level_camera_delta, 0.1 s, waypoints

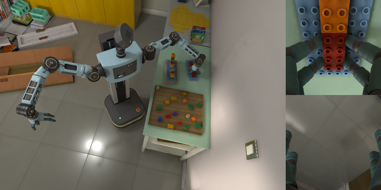R -622 1132 383, 0 100 0, 88 0 47, 112, tips 19 -66 131, 19 66 131, -19 66 131, -19 -66 131. L 576 1333 987, 1 100 -1, 100 -1 1, 25, tips 19 21 129, 19 -20 130, -19 -20 129, -19 21 130. Base. Camera 1358, 5 88 48, 100 -5 0

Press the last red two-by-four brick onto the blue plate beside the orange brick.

R503498500500500500500 L500499500500500501495t500501500i500499500m500499500r500501500 B500500500
